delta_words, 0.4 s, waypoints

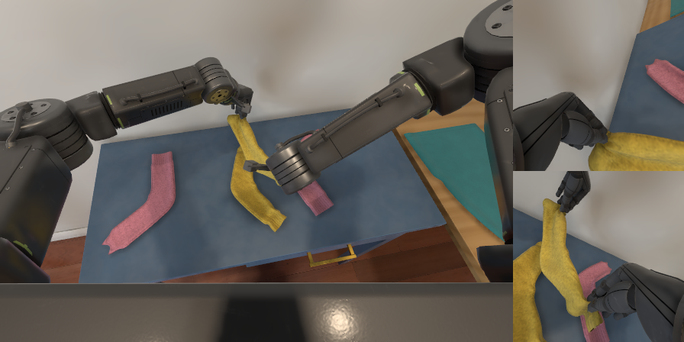R 79 513 285, -1 100 -4, 34 4 94, 0, tips 13 35 106, 20 43 106, 4 42 107, -11 38 102, -23 40 92. L -35 514 480, -1 100 -2, -48 -2 -88, 0, tips 10 -34 106, 15 -42 105, 2 -43 107, -11 -38 102, -24 -40 92. Base. Head 0 60. Camera 777, 0 87 50, 100 0 0

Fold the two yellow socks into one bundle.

R right 0 tipaway 0 open 1t502524490i496487495m500492496r500500500l500501500 L right 0 tipaway 0t505477491i501512495m502509495r500500500l500500500 B494493549 E500500
